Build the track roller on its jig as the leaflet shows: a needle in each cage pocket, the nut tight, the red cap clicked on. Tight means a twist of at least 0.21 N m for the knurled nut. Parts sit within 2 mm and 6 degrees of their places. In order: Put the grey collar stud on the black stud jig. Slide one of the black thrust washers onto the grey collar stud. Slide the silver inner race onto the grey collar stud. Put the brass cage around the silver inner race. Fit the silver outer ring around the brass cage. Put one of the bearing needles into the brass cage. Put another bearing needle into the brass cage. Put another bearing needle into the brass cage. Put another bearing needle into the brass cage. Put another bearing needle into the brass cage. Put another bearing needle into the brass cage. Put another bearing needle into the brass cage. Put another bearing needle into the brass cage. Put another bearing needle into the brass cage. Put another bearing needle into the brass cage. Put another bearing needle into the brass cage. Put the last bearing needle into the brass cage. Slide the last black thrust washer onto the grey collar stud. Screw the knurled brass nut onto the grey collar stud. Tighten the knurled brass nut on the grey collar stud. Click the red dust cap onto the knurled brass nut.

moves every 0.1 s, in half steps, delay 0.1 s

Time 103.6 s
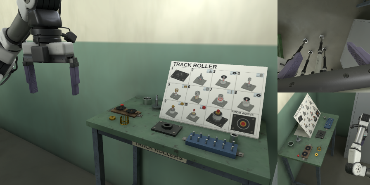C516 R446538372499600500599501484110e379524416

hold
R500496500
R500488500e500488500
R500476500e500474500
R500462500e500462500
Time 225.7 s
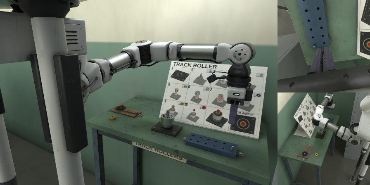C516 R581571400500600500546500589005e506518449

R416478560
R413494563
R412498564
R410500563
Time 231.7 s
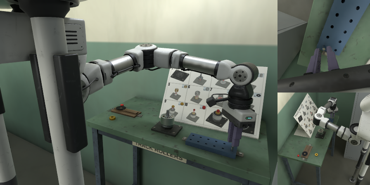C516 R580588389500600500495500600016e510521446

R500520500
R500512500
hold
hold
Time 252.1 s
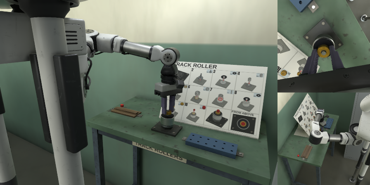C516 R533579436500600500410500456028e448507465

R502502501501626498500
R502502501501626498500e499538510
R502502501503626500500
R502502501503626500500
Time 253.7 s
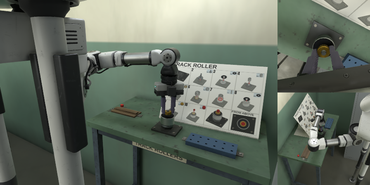C516 R533579435500600500600500503028e449529470

R499502502500626500500
R499502502502626501500
R499502502503626500500
R499502502503626500500e503518500
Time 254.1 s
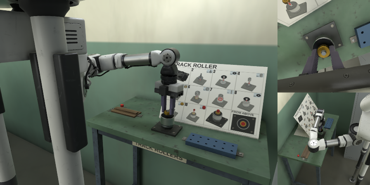C516 R533579435500600500564500424028e449533470

R499502502503618500500
R499502502502576501500
R499500502502532501500
hold
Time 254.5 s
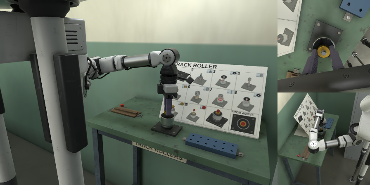C516 R533579435500600500503500400028e449536470

hold
R499502502502498501511
hold
hold
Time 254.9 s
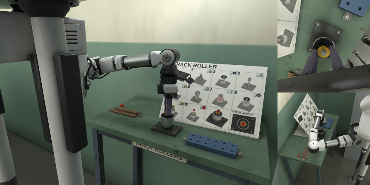C516 R533579435500600500503500400028e449536470

hold
hold
hold
R501498498500492500500
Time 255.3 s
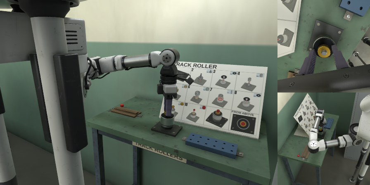C516 R533580436500600500503500400039e449536470

R501500498500452500500
R500500500498406499500
R500500500498380499500
R500500500498374499500
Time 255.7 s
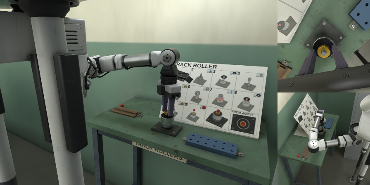C516 R533580436500600500545500410039e449534470

R500500500498374499500e501492498
R500500500498374499500
R501500498498374499500
R502500501498372499500
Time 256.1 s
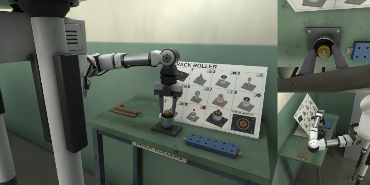C516 R533580436500600500598500479039e449532470

R500500500497374500500
R500500500497374500500
R501500498498374499500
R500500500500374500500
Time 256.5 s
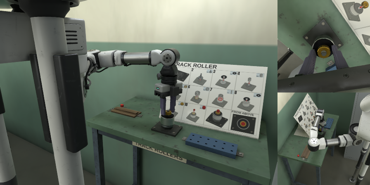C516 R533580436500600500578500563039e449528470

R500500500498374499500
R500500500498374499500
R500500500498374499500
R500500500498374499500e498478496
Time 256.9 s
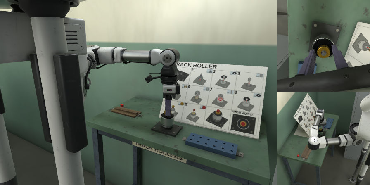C516 R533580436500600500511500599039e448523469

R500500500498374499500
R500500500497374500500
R499498502499374502500
R500500500500374500500e500474494
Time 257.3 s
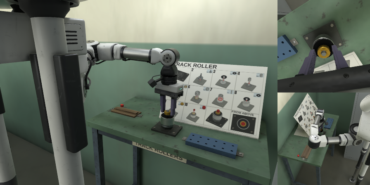C516 R533580436500600500422500563039e448518468

R500500500500374500500
R500500500498374499500
R499498502498374499500
R498500499498382499478
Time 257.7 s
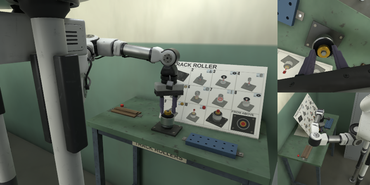C516 R533580436500600500402500478039e448512467

R500500500500422500500
hold
hold
hold
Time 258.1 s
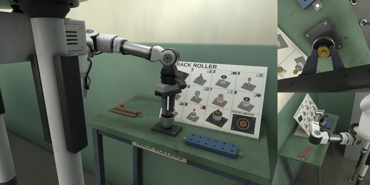C516 R533580436500600500422500438029e448507465

R500500500500500500500
R500500500500508500500
R500500500500550500500
R500500500500594500500e499534510
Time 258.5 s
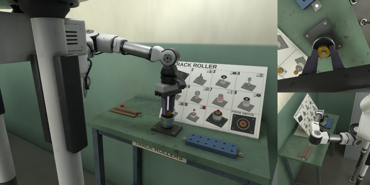C516 R533580436500600500421500439029e448507465

R500500500500620500500
R500500500502626501500
R500500500502626501500
R500500500502626501500
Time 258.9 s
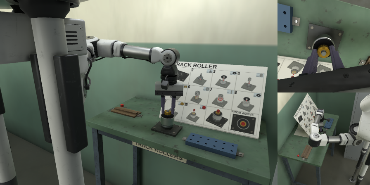C516 R533580436500600500402500521029e448514467

R500500500500626500500e502534507
R500500500500626500500
R500500500502626501500
R500500500502626501500
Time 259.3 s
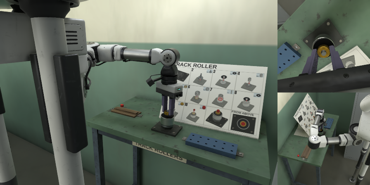C516 R533580436500600500455500589028e448520469

R500500500502626501500
R500500500502626501500e500530506
R499500502503628500500
R499500502501628498500
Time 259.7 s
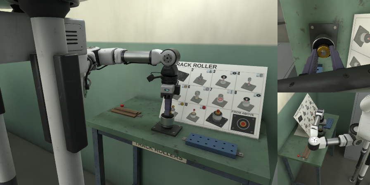C516 R533580435500600500541500591028e448525469

R499500502502626501500
R500500500502626501500
R500500500502626501500
R500500500503626500500e504522501
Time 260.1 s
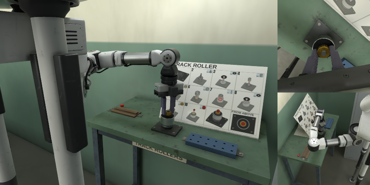C516 R533580436500600500594500535028e449529470

R500500500503626500500
R499500502502626501500
R499500502500626500500
R499500502502626501500
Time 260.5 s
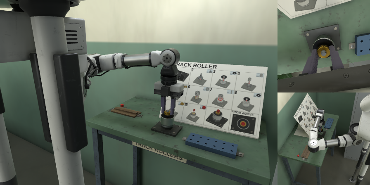C516 R533580436500600500580500440028e449533470

R499500502502626501500e504520501
R499500502502618501500
R500500500502578501500
hold
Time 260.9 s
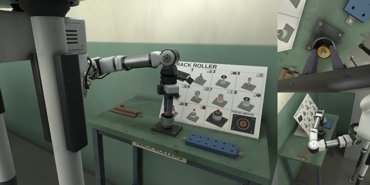C516 R533580435500600500509500400028e449536470

hold
R499500502
R499500502500500500511
hold
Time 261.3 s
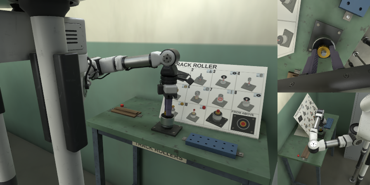C516 R533580435500600500503500400028e450536470

hold
hold
R500500500500492500500
R500500500500450500500
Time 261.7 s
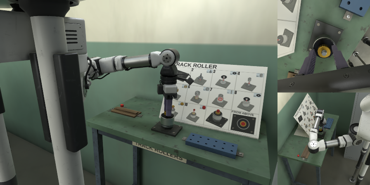C516 R533580436500600500503500400039e449536470

R500500500500406500500
R500500500500380500500
R501500498498374499500
R501500498498374499500
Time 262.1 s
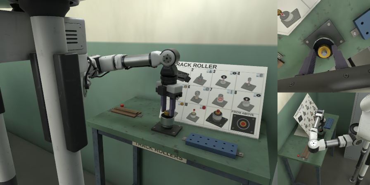C516 R533580436500600500554500416039e449534470

R500500500498374499500
R500500500498374499500
R500500500498374499500
R500500500497374500500e498486499
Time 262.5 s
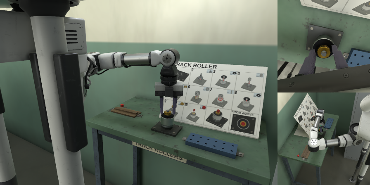C516 R533580436500600500600500501039e449531470

R500500500497374500500
R500500500498374499500
R500498500500374500500
R501500498500374500500e501484498
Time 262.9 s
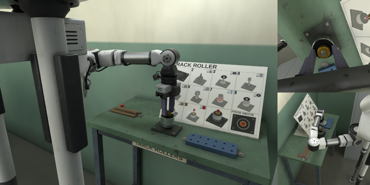C516 R533580436500600500562500578039e448527470

R500500500498374499500
R500500500498374499500
R500500500498374499500
R500500500498374499500
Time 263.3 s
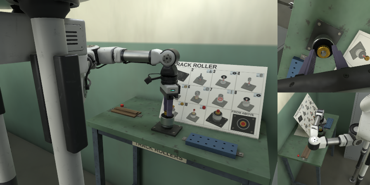C516 R533580436500600500478500597039e448523469

R500500500498374499500
R500500500499374502500
R500500500499374502500
R500500500500374500500e498476496
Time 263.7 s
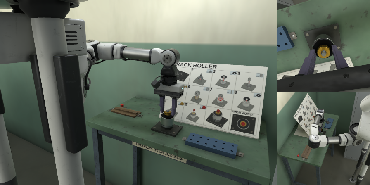C516 R533580436500600500410500544039e448517468

R500500500498374499500
R500500500498374499500
R500500500500382500478
R500500500500422500500
